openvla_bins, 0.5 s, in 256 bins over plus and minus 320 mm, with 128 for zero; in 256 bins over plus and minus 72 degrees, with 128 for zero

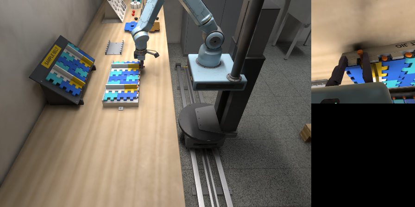R -83 -229 1254, 1 73 68, 1 68 -73, 39. Base. Camera 738, -1 -73 -68

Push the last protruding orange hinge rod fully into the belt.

132 129 125 128 128 128 138 128 128 128
